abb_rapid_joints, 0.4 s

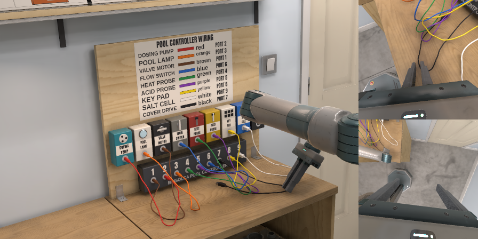R joints -9 135 43 93 -41 109 -147, 424 -379 560, 0 0 -100, 0 -100 0, 128. L joints 90 -1 -114 97 83 -101 172, 530 31 20, 16 55 -82, 96 -28 0, 16. Torso joints 664. Base. Camera -643 1184 783, 82 -49 -29, -53 -85 -5
T_ROB_R: MoveAbsJ [-9.4,135.1,42.7,92.7,-41.2,108.5,-147.2], vmax, fine, tool0;
T_ROB_R: g_MoveTo 128.0;
T_ROB_L: MoveAbsJ [90.4,-1.2,-113.5,96.8,82.7,-101.2,172.4], vmax, fine, tool0;
T_ROB_L: g_MoveTo 16.0;
Set_torso [663.8];
Set_base [0.0,0.0,0.0];

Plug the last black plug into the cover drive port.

T_ROB_R: MoveAbsJ [-9.3,134.8,42.6,93.2,-41.2,108.3,-147.0], vmax, fine, tool0;
T_ROB_L: MoveAbsJ [96.8,-1.5,-113.4,99.7,86.0,-100.0,168.5], vmax, fine, tool0;
Set_torso [666.3];
Set_base [0.1,0.0,0.0];
